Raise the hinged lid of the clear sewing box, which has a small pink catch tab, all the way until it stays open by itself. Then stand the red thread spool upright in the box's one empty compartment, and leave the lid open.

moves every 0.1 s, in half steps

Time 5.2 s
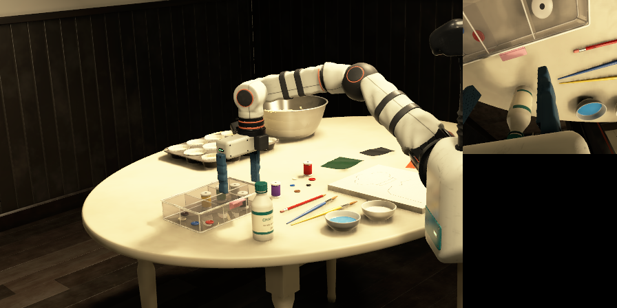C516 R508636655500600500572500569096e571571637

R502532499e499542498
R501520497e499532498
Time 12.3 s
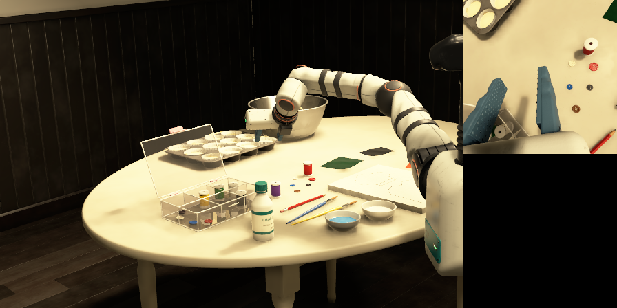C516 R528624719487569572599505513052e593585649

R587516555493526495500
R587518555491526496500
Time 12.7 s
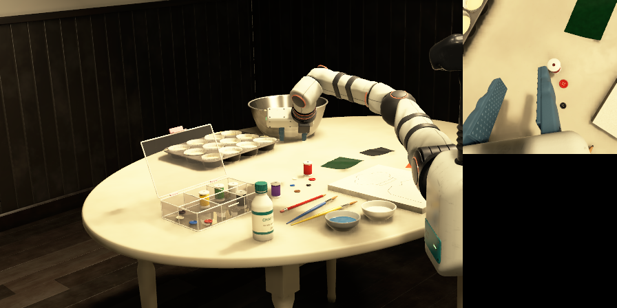C516 R546628732502573568600503494052e596591651

R566538537494528497500
R546546520494526497500
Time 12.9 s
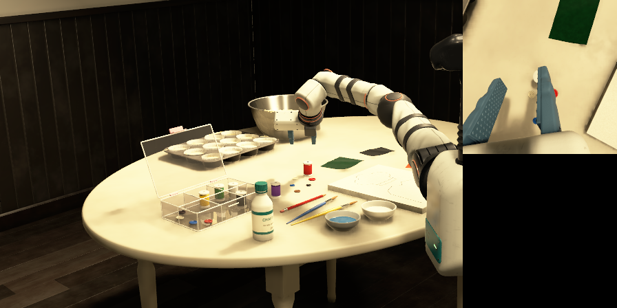C516 R553633736510575565599502484052e594592651

R523538508494520497500
R509528500496514497500
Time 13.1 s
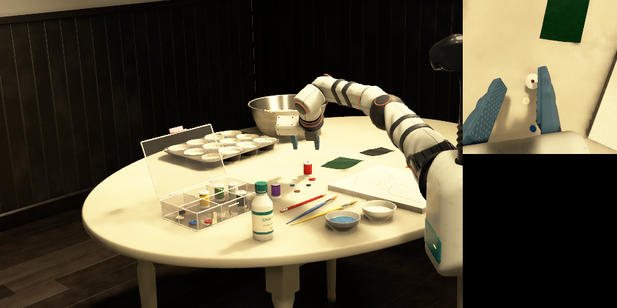C516 R555637736514577563598500478052e590593651

R502512495500506500500
hold
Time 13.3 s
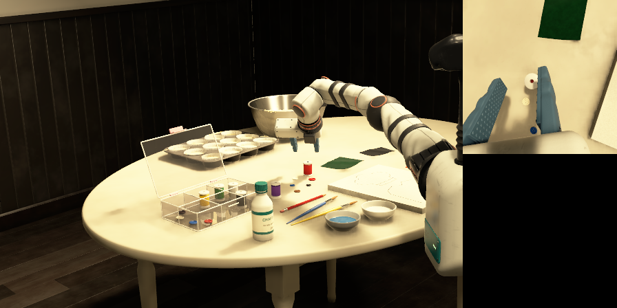C516 R554638736516577562597500475052e588593651

R503500496
hold
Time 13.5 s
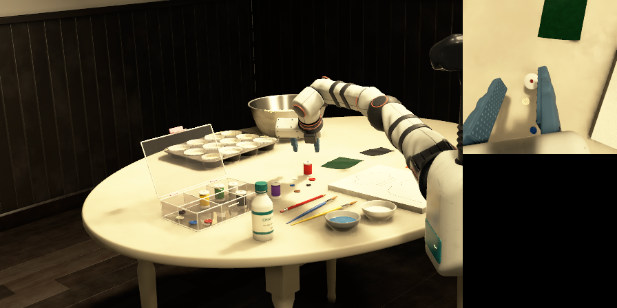C516 R555639736516577562597500475052e588594651

hold
R502524499
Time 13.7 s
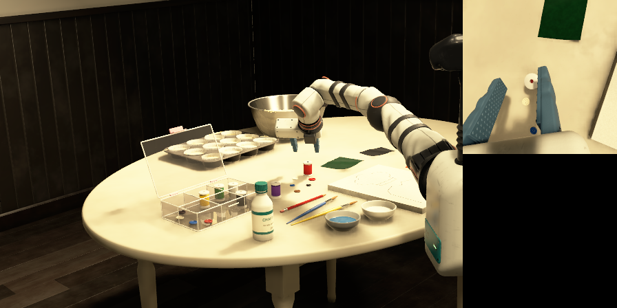C516 R554639736516577562597500475052e588594651

R503550501500500500494
R498554501
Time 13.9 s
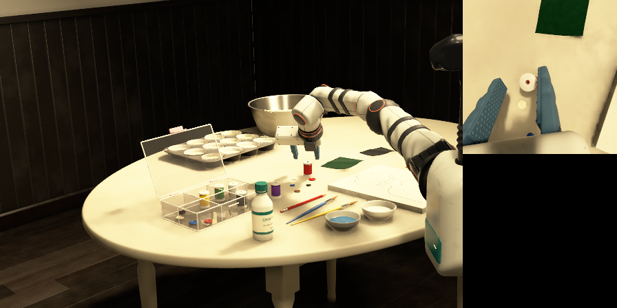C516 R555646737516577562597500475052e587596651

R495542498500500500488
R495524498
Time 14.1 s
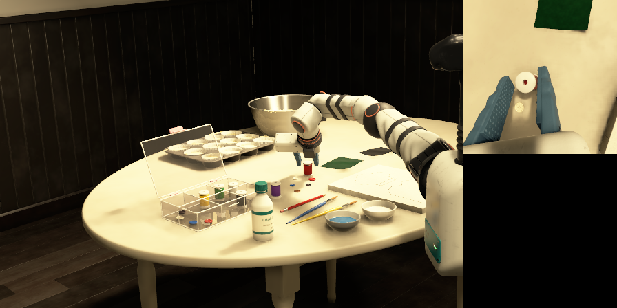C516 R554650737517577562597499475040e586598651

R495510498
R496502497
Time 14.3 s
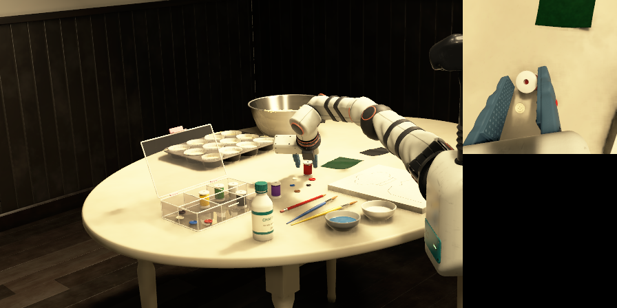C516 R553651737516577562597500475040e584599651

hold
hold
R502500495500500500482
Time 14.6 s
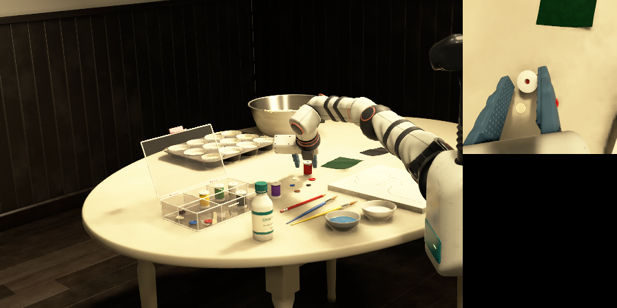C516 R553651737516577562597500475040e584599651

hold
R503498496
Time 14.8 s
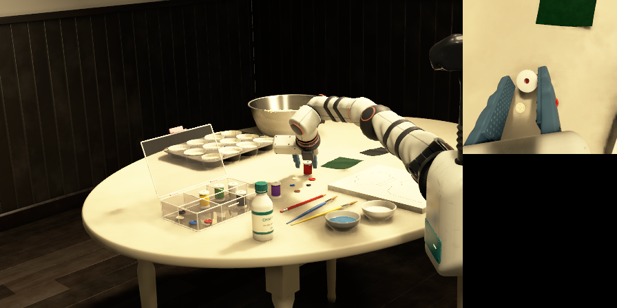C516 R553651737516577562597500475031e584599651

hold
R503494496
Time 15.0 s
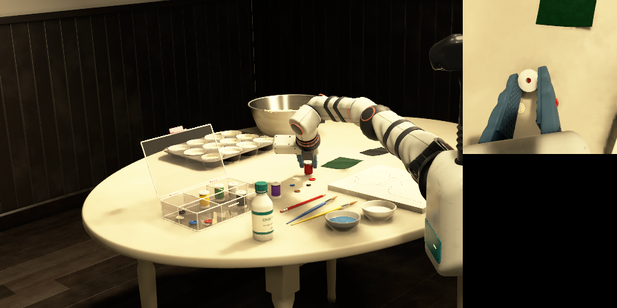C516 R553651737516577562597500475027e584599651

R502472495
R500444496500498500500
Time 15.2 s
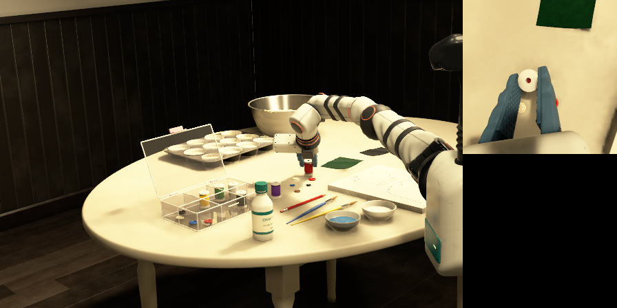C516 R553650737516577562597500475026e584598651

R499420494500492500500
R492414486500486500500
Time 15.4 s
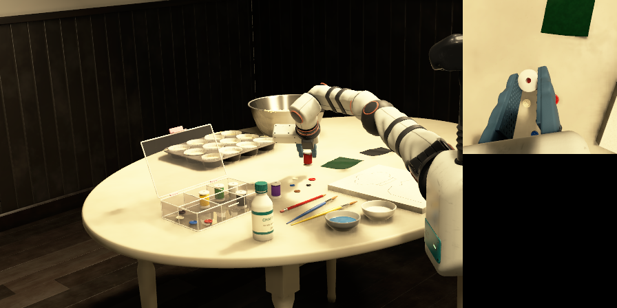C516 R552640737514577562598500478026e585595650

R471440459500480500500
R445468434500476500500
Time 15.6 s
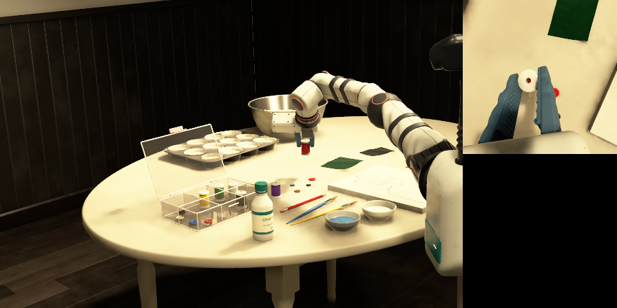C516 R549633734509577563599500486026e589591650

R435484424502474499500
R433492420500472500500
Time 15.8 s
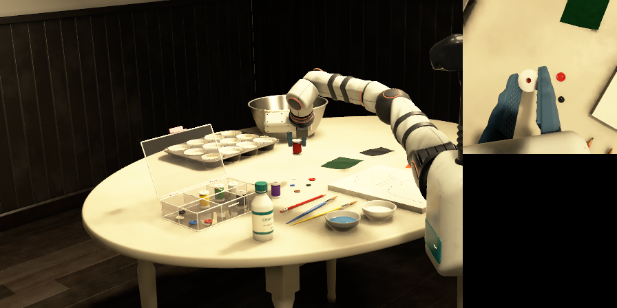C516 R544631728504576564600500493026e594590651

R431496421500472500500
R431498421499474498500
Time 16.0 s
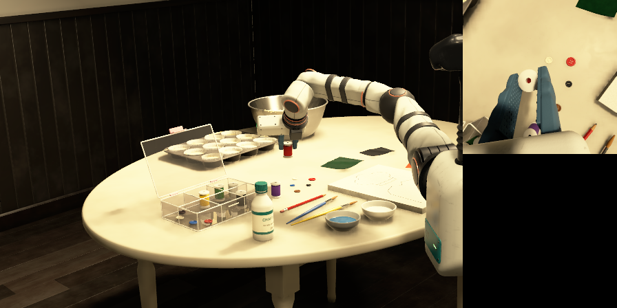C516 R535630718496576565600500506026e595589651

R430500420497472499500
R430500420498472501500
